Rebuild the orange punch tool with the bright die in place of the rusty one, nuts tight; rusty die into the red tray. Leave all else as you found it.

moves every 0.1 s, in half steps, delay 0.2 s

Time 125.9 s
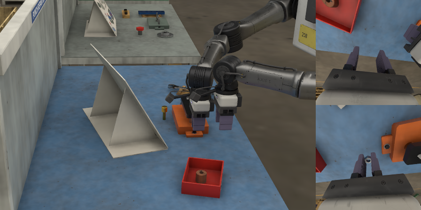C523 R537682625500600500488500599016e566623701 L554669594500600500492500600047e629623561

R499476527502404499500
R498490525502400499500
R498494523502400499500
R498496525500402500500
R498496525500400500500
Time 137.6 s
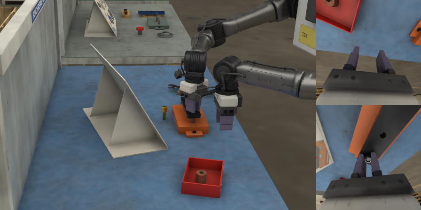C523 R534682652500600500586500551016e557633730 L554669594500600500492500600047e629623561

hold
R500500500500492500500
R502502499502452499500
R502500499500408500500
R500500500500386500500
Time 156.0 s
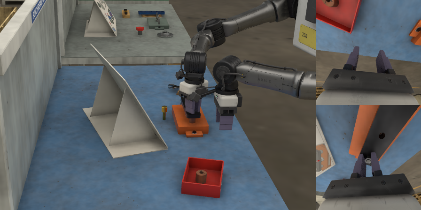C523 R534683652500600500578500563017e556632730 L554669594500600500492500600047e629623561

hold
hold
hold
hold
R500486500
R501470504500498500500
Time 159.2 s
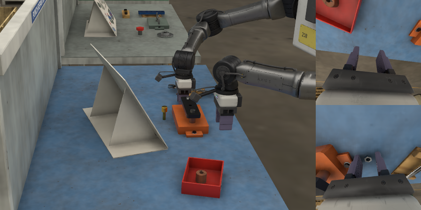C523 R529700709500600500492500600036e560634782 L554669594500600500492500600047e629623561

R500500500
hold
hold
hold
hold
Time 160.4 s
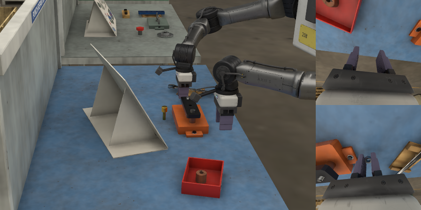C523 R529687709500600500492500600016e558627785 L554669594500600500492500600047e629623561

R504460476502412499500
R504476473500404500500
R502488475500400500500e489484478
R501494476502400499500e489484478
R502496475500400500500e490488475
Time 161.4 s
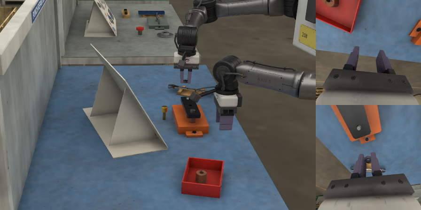C523 R530672698500600500400500496016e553618776 L554669594500600500492500600047e629623561

R504498476500400500500e492488475
R502496475500400500500e494490477
R502496475500400500500e495494478
R502498475500400500500e495492478
R504502476500400500500e495496475
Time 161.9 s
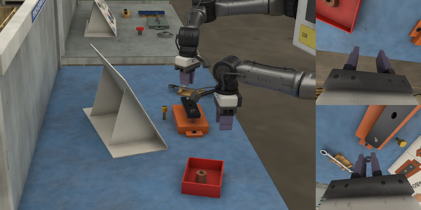C523 R531671691500600500443500418016e552616770 L554669594500600500492500600047e629623561

R504504476500400500500e495494475
R502514475500400500500
R502526477500408500500
R503538485500438500500
R502540493500470500500
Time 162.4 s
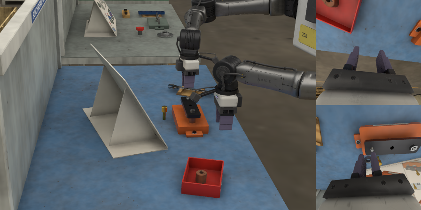C523 R531673684500600500538500408016e550616762 L554669594500600500492500600047e629623561

R502526499500488500500
hold
hold
R498504501
R500508500
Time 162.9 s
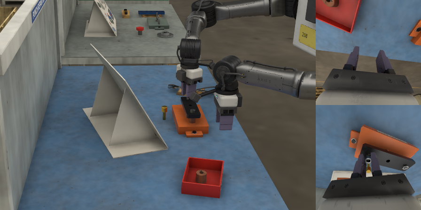C523 R532680683500600500558500419016e551618761 L554669594500600500492500600047e629623561

R500510500
R500508500
R500506500
hold
hold
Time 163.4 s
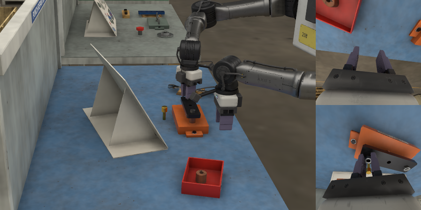C523 R532682683500600500558500418016e551619760 L554669594500600500492500600047e629623561

R500502500500546500500
R500502500500592500500
R500502500500610500500e503510503
R500502500500612500500
R500502500500612500500e501506502
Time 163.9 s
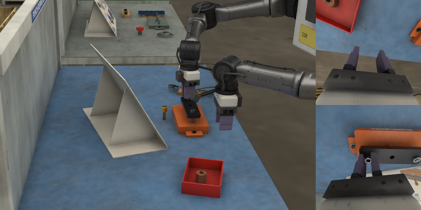C523 R532682683500600500510500400016e551621761 L554669594500600500492500600047e629623561

R500502500500612500500
R500502500500612500500
R500502500500612500500
R498502501500612500500e503512500
R500502503500612500500
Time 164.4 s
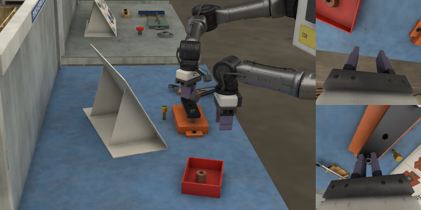C523 R532682683500600500420500440016e552624761 L554669594500600500492500600047e629623561

R501502502500612500500
R501502502500612500500e503512500
R501502502500610500500
R501502502500612500500
R501502502500612500500
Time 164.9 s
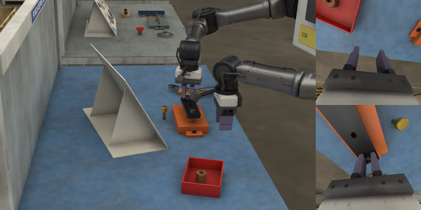C523 R532682683500600500407500538016e553627761 L554669594500600500492500600047e629623561

R501502502500612500500e504516499
R501502502500612500500
R501502502500610500500
R501502502500612500500e504514499
R501502502500612500500
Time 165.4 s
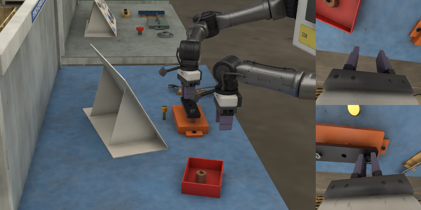C523 R532682683500600500484500599016e554632761 L554669594500600500492500600047e629623561

R501502502500612500500
R501502502500612500500
R501502502500612500500e506518498
R500502500500604500510
R500502500500564500509
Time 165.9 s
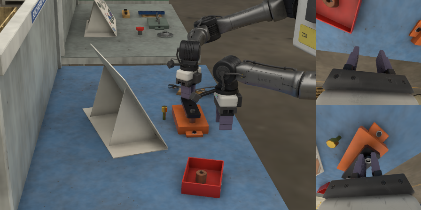C523 R532682683500600500576500565016e556637761 L554669594500600500492500600047e629623561

R500502500500524500500
hold
R500500500500498500500
R500498500500484500500
R499498498500464500500
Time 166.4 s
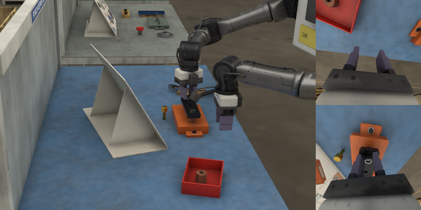C523 R532682683500600500591500540025e556638761 L554669594500600500492500600047e629623561

R499498498500432500500
R499498498500402500500e493478504
R500498500500388500500
R498500501500384500500
R500500500502384499500
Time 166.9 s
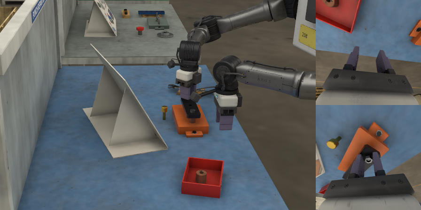C523 R532682683499600500546500589025e555634761 L554669594500600500492500600047e629623561

R500500500502384499500e493478501
R500500500499386498500
R500500500499384498500
R500500500500384500500
R500498500500384500500e494478499
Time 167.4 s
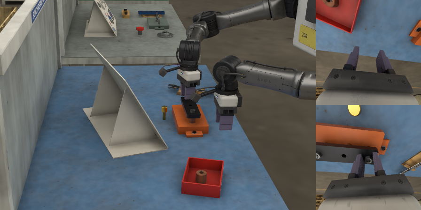C523 R531682683500600500445500583025e553630761 L554669594500600500492500600047e629623561

R500500500500384500500
R500500500500384500500
R502500499500384500500
R502500499500386500500
R500500500500384500500e495482497
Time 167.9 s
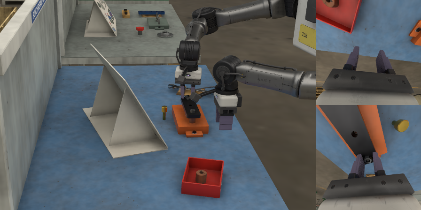C523 R532682683500600500400500492025e552626761 L554669594500600500492500600047e629623561

R498500501500384500500
R498498501500384500500
R500500500500386500500
R500500500500384500500
R500500500500384500500e497486500
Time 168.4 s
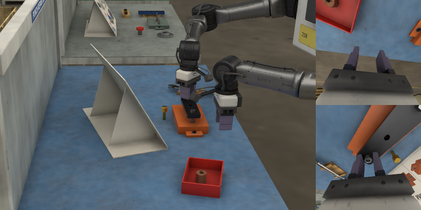C523 R531682683500600500458500409025e551623761 L554669594500600500492500600047e629623561

R500500500500384500500
R500500500500384500500
R500500500500384500500e497486497
R500500500500392500475
R500500500500432500500
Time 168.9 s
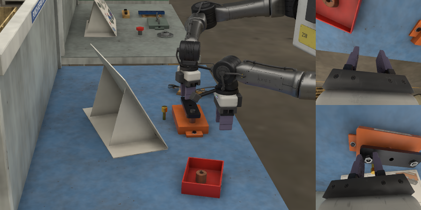C523 R532682683500600500559500419025e551619760 L554669594500600500492500600047e629623561

R500500500500474500500
hold
hold
hold
hold
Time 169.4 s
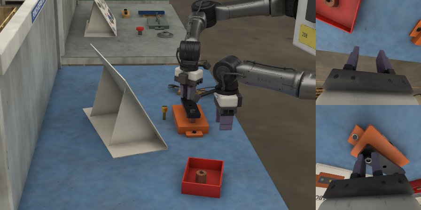C523 R532682683500600500581500441017e551619760 L554669594500600500492500600047e629623561

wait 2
R500500500500550500500
R500500500500598500500
R500500500500616500500e501508502
R500500500500618500500
R500500500500620500500
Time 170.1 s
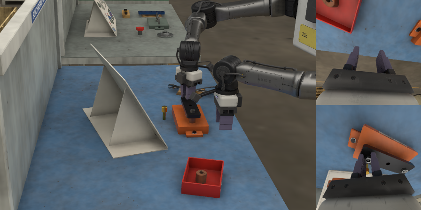C523 R532682683500600500547500412016e551620760 L554669594500600500492500600047e629623561

R500500500500618500500e503510503
R500500500500618500500
R500500500500620500500
R500500500500620500500e503512500
R499500498500618500500
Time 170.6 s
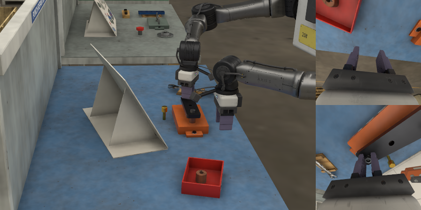C523 R532682683500600500443500418016e552624761 L554669594500600500492500600047e629623561

R499500498500618500500
R499500498500618500500e503510500
R499500498500620500500
R499500498500618500500
R499500498501620502500
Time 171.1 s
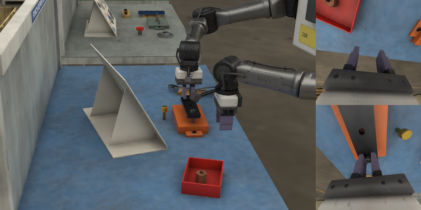C523 R532682683501600500401501512016e553627761 L554669594500600500492500600047e629623561

R499500498501618502500e504514502
R499500498498618501500
R499500498498620501500
R497500500500618500500e504514499
R497500500500618500500
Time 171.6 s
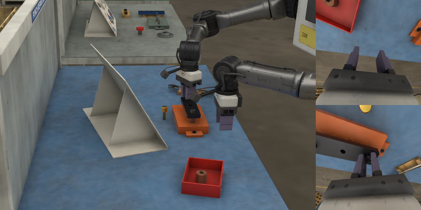C523 R532682683500600500465500594016e554632761 L554669594500600500492500600047e629623561

R497500500501620502500
R497500500501620502500
R497500500500618500500e506518498
R497500500500612500510
R498500501500570500509
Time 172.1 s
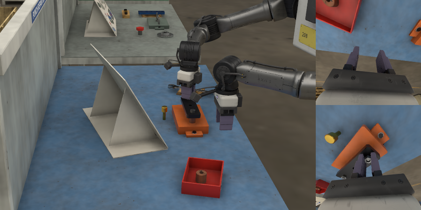C523 R532682683500600500567500574016e556636761 L554669594500600500492500600047e629623561

R498500501500526500500
hold
R500500500500492500500
R502500499500452500500
R502500499500408500500
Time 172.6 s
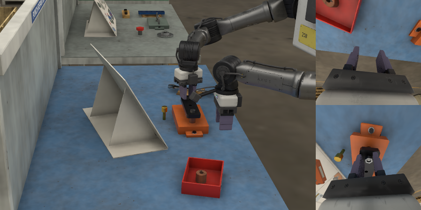C523 R531682683500600500591500540025e556638761 L554669594500600500492500600047e629623561

R500500500500386500500e491474502
R498500501500382500500
R498500501500380500500
R500500500500382500500
R502498499500382500500
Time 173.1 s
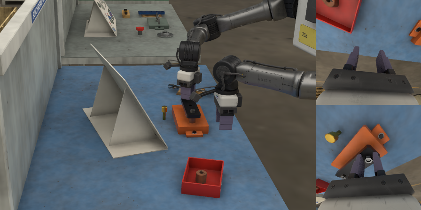C523 R531682683500600500527500596025e554633761 L554669594500600500492500600047e629623561

R500500500500382500500e493478501
R500500500500380500500
R500500500500382500500
R502500499500380500500
R500500500500380500500e494480499
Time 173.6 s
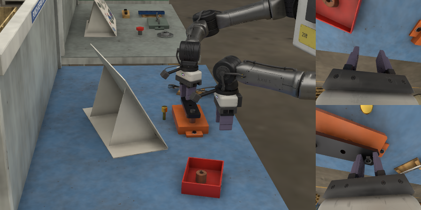C523 R531682683500600500427500569025e553628761 L554669594500600500492500600047e629623561

R498500501502380499500
R498498501502382499500
R502498499500382500500
R502500499500382500500
R500502500500380500500e496484498
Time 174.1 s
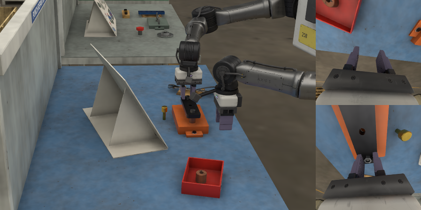C523 R531682683500600500405500467025e552625761 L554669594500600500492500600047e629623561

R500500500499380498500
R500498500500382500500
R500500500500382500500
R500500500500382500500e497486497
R500500500500380500500
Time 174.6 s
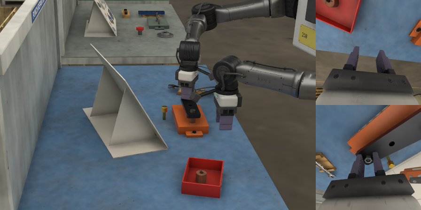C523 R532682683500600500475500403025e551622761 L554669594500600500492500600047e629623561

R500498500500380500500
R500502500500388500475
R500500500500430500500
R500500500500474500500
hold
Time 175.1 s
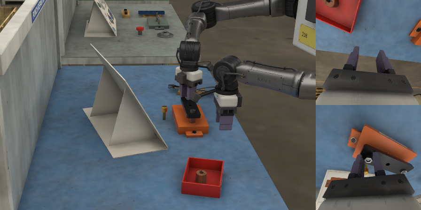C523 R532682683500600500578500437025e551619760 L554669594500600500492500600047e629623561

hold
hold
R500500500500548500500e499496498
R500500500500598500500
R500500500500618500500
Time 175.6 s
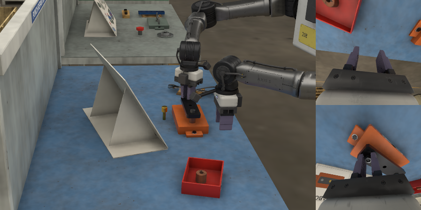C523 R532682683500600500581500441016e551619760 L554669594500600500492500600047e629623561

R500500500500618500500
R500500500500618500500e503510503
R500500500500620500500
R500500500500618500500
R500500500500620500500e502510499
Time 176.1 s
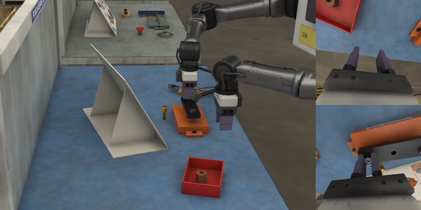C523 R532682683500600500484500401016e551622761 L554669594500600500492500600047e629623561

R500500500500620500500
R499500498500618500500
R499500498500618500500
R499500498500620500500e503510500
R499500498500620500500
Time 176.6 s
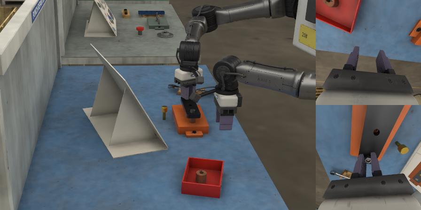C523 R532682683500600500405500469016e552626761 L554669594500600500492500600047e629623561

R499500498500618500500
R499500498500618500500
R499500498501618502500e504512502
R499500498501620502500
R499500498500620500500
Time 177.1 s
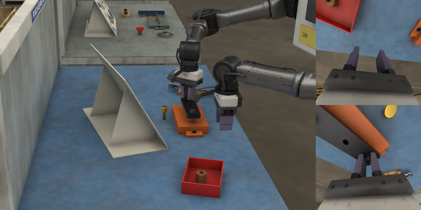C523 R532682683500600500429500570016e553629761 L554669594500600500492500600047e629623561

R497500500500618500500
R497500500500618500500e504514499
R497500500500620500500
R497500500501620502500
R497500500501618502500
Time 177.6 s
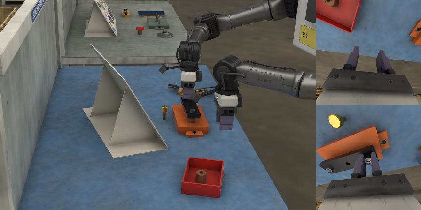C523 R532682683501600500529500596016e555634761 L554669594500600500492500600047e629623561

R497500500500610500510e506516498
R497500500498570501509
hold
R498500501500504500500
R500500500500492500500
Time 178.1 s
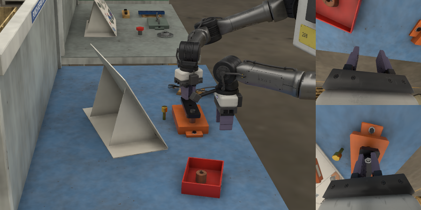C523 R532682683500600500591500541017e556638761 L554669594500600500492500600047e629623561

R500500500500452500500
R500500500500408500500
R500500500500386500500
R500500500500380500500e491476502
R501500502500380500500
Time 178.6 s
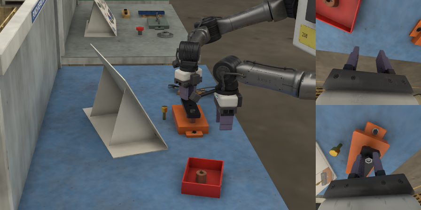C523 R532682683500600500573500568025e556636761 L554669594500600500492500600047e629623561

R500498500500382500500
R500500500500382500500
R500500500500380500500e493476501
R500500500500380500500
R500500500500380500500
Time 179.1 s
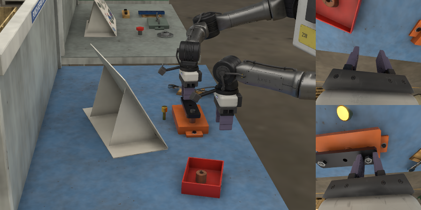C523 R532682683500600500473500596025e554631761 L554669594500600500492500600047e629623561

R502500499500382500500
R500500500500382500500
R500500500500382500500e495482497
R500500500500382500500
R500498500500382500500
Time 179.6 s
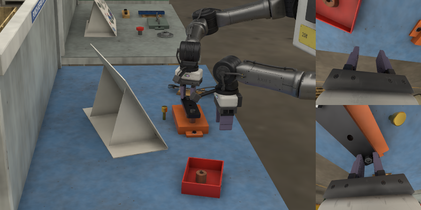C523 R532682683500600500400500510025e552626761 L554669594500600500492500600047e629623561

R500500500500382500500
R500500500500382500500e496482498
R500500500500380500500
R499500498500380500500
R500502500500382500500
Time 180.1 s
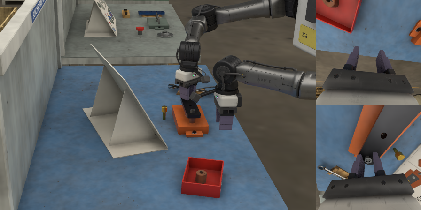C523 R532683683500600500436500423025e552623761 L554669594500600500492500600047e629623561

R500500500500382500500
R500498500500382500500e496484495
R500498500500380500500
R500500500500388500475
R501500502500430500500
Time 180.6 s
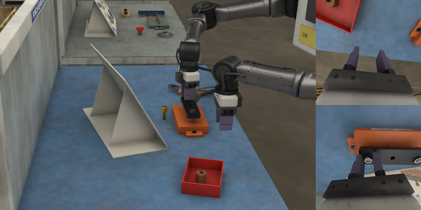C523 R531682682500600500549500413025e551619760 L554669594500600500492500600047e629623561

R500500500500474500500
hold
hold
hold
R500500500500550500500
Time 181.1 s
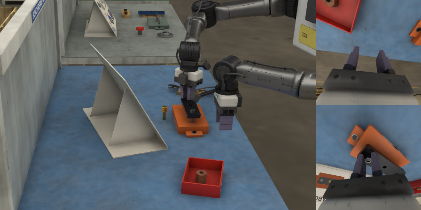C523 R532682683500600500581500441017e551619760 L554669594500600500492500600047e629623561

R500500500500598500500e501504502
R500500500500618500500
R500500500500618500500
R500500500500618500500
R500500500500620500500e501508502
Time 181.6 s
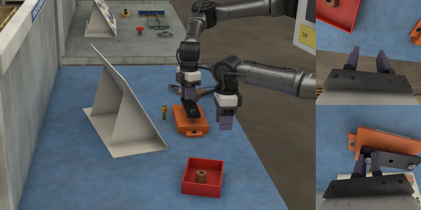C523 R532682683500600500527500404016e551621760 L554669594500600500492500600047e629623561

R500500500500620500500
R500500500500618500500
R500500500500618500500
R499500498500618500500e502508499
R499500498500620500500
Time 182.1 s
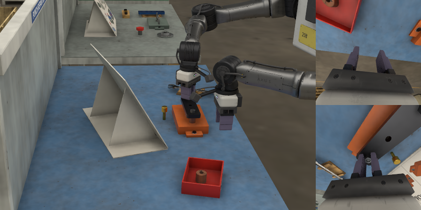C523 R532683683500600500427500432016e552624761 L554669594500600500492500600047e629623561

R499500498500620500500
R499500498500618500500
R499500498500618500500e503510500
R499500498500618500500
R499500498500620500500
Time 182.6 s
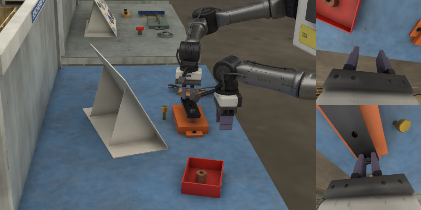C523 R532683683500600500406500534016e553627761 L554669594500600500492500600047e629623561

R499500498500618500500
R499500498500618500500
R497500500500618500500e504514499
R497500500500620500500
R497500500501620502500
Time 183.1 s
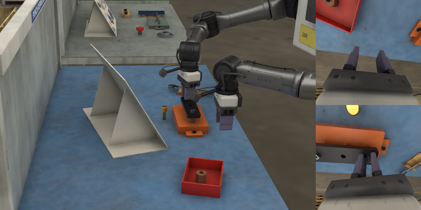C523 R532683683500600500486500599016e554632761 L554669594500600500492500600047e629623561

R497500500501620502500
R497500500500618500500e506518498
R497500500500610500510
R498500501500570500509
hold
